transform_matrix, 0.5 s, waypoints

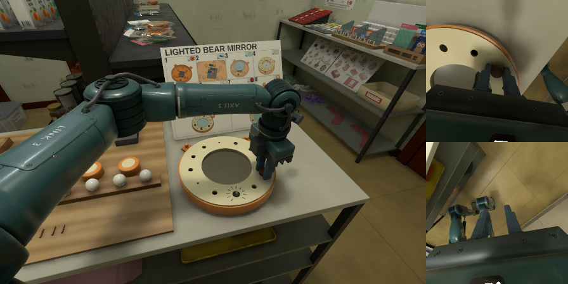R 316 -316 157, 0 0 -100, -6 -100 0, 30. L 507 9 48, 0 0 -100, -77 -63 0, 24. Base. Head 17 39. Camera 111 25 448, 74 23 -63, 30 -96 0
right matrix: 0.998 -0.065 -0.003 0.316 -0.065 -0.998 -0.003 -0.316 -0.003 0.003 -1.000 0.157; gripper: 0.030
left matrix: 0.632 -0.775 -0.003 0.507 -0.775 -0.632 0.002 0.009 -0.003 0.000 -1.000 0.048; gripper: 0.024
base: 0.000 0.000 0.000
head: 0.301 0.682

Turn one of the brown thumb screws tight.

right matrix: 0.998 -0.065 -0.004 0.316 -0.065 -0.998 -0.003 -0.316 -0.004 0.003 -1.000 0.157
left matrix: 0.615 -0.789 -0.001 0.506 -0.789 -0.615 0.000 0.010 -0.001 0.001 -1.000 0.046; gripper: 0.036
head: 0.299 0.682
